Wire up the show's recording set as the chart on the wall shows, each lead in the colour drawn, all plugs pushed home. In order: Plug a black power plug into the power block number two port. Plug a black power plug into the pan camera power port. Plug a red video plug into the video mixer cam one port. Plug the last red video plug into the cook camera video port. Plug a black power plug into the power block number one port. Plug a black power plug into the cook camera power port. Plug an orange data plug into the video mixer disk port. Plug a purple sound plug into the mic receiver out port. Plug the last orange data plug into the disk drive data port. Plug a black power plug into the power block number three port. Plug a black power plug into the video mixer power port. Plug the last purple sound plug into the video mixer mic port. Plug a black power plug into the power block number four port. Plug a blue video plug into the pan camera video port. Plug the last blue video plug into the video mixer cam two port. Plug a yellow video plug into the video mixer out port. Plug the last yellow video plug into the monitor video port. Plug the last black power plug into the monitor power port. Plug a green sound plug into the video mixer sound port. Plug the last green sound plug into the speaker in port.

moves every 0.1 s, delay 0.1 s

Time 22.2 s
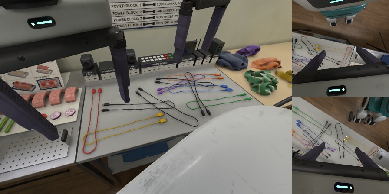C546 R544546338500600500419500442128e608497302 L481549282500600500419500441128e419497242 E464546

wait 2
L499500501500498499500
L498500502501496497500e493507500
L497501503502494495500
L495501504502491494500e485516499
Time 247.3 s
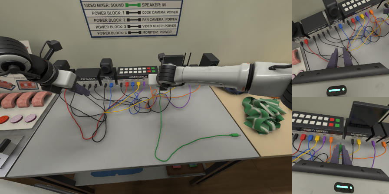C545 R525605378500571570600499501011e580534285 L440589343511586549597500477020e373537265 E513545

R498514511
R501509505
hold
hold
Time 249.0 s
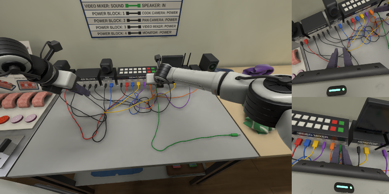C545 R522612391496572570600500506011e570543287 L440589343511586549597500477020e373537265 E513545

R500500509
R499500512
hold
hold
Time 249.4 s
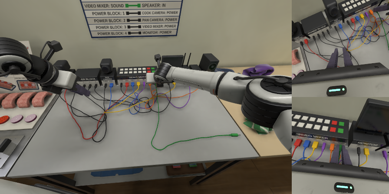C545 R522612392496572569600500506011e568544287 L440589343511586549597500477020e373537265 E513545

R500500503
R500500499
R500500498
hold
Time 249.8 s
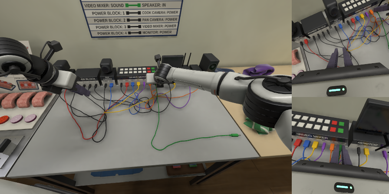C545 R522612391496571571600500506011e570543287 L440589343511587549597500477020e373537264 E513545

hold
hold
R500500498499500500510
R500500498499500500509
hold
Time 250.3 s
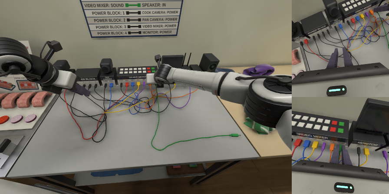C545 R522612391496571571600500506011e570543287 L440589343511587549597500477020e373537264 E513545

R500500498500500500500
R501498499
R501494496
R501489491
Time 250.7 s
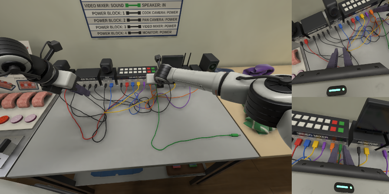C545 R522612390496571570600500506020e570543287 L440589343511587549597500477020e373537264 E513545

R503482485500501500500
R506478479500503500503
R518483472501511500500e521477495
R531491467501519500500
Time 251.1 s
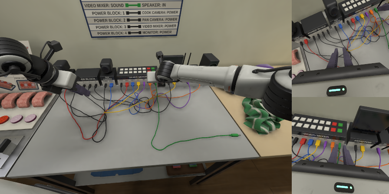C545 R524605384497570571600500504020e577536286 L440589343512587549597500477020e373537264 E513545

R542498463501526500500
R548503460501530499500
R550505459501532499500
R551504458502533498500e503498499
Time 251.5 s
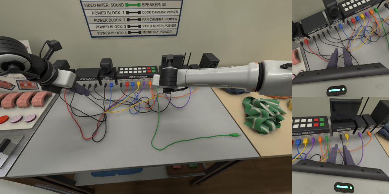C545 R540602368522569569595501469023e585530284 L440589343511586549597500477020e373537264 E513545

R550504456501533498500
R550504455501532498500
R550505454501533497500
R549505454500533497500
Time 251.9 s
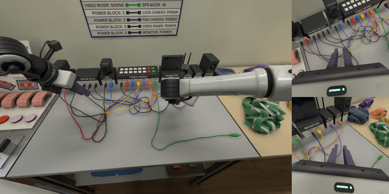C545 R561604349553566553570501429023e588531283 L440589343512586549597500477020e373537265 E513545

R547504453500533497500e509504497
R546505452500532497500e509495496
R545505453500531497500e508491496
R543507456500529498500e513496494
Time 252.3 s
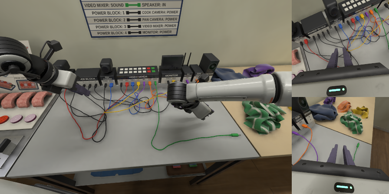C545 R582606329574564523530500405023e593532281 L440589343511587549597500477020e373537264 E513545

R538514464499522498500e516504493
R531521473499513499500e517512493
R522520483e514512494
R514515490e510507495
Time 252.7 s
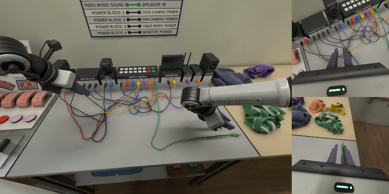C545 R598611313579562499499500400023e600533278 L440589343511586549597500477020e373537264 E513545

R506508495
R502502499
hold
hold
hold
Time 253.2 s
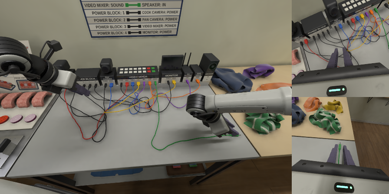C545 R602616310579562498498500400023e602535276 L440589343511586549597500477020e373537264 E513545

R504503500
R509506500
R515510500500499500500
R518514500500498500500
R514515500
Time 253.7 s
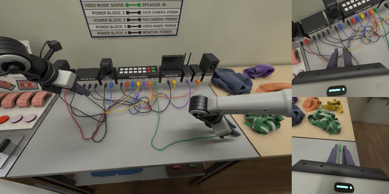C545 R605618310579562498498500400023e604536275 L440589343511586549597500477020e373537264 E513545

R508515500
R503511500
R500508500
hold
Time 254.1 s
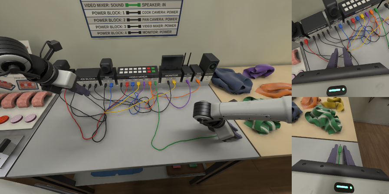C545 R610624310579561499499500400023e606539274 L440589343511587549597500477020e373537264 E513545

hold
R500500500500500500477
hold
hold
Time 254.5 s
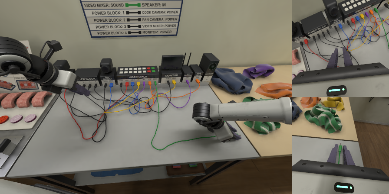C545 R610625310579562499499500400023e605540275 L440589343511587549597500477020e373537265 E513545

hold
hold
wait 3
R498492500
R496484500
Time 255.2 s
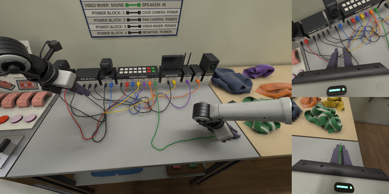C545 R609625310579562499499500400011e605540275 L440589343511587549597500477020e373537264 E513545

R494474502500499500500
R493467506500496500500
R495466520500487500500
R499470534500478500500e505473493
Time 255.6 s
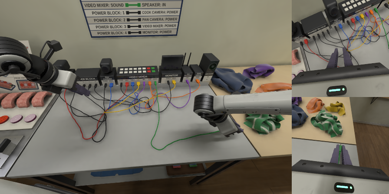C545 R607613313578562504505500400011e607533274 L440589343511587549597500477020e373537264 E513545

R502475546500471500500e509473489
R502481554500465500500e515478484
R501489558500463500500e523494480
R500496560501463500500e526503478
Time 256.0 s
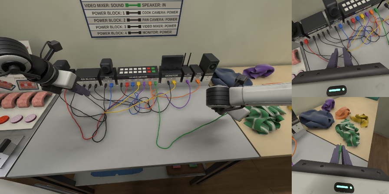C545 R608603334569562538549499413011e611523269 L440589343511587549597500477020e373537265 E513545

R500500560501462501500
R499500560501462501500e523510479
R498501559500462501500e519514483
R498503555500464501500e513518489
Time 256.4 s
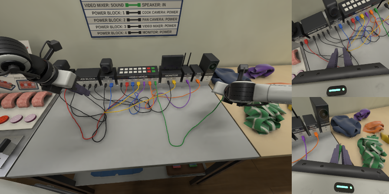C545 R608603360538562568588499452011e620525260 L440589343512586549597500477020e373537265 E513545

R499502543501471501500
R499502531501478501500e499508503
R498504526501482500500e494506508
R498506525501485500500e488504514
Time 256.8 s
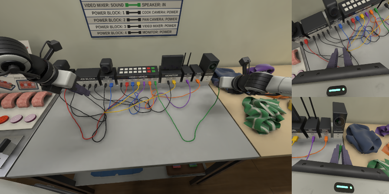C545 R607603377508562578600500491011e622529259 L440589343511586549597500477020e373537265 E513545

R499510525501489501500e485510518
R499514523501493500500e487521515
R500516517
R501514510500499500500
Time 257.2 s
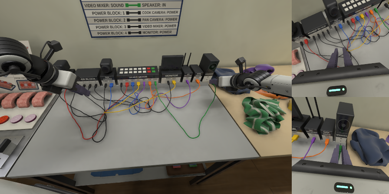C545 R606609387496562579600500505011e617535265 L440589343511587549597500477020e373537264 E513545

R500507505
hold
R500500500
hold
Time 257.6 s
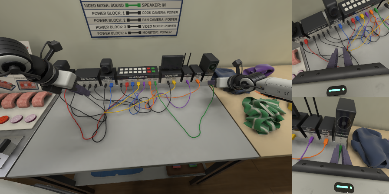C545 R607611389495562579600500506011e615540267 L440589343511587549597500477020e373537265 E513545

hold
R500501506
R499502511
R498503511
R499501510
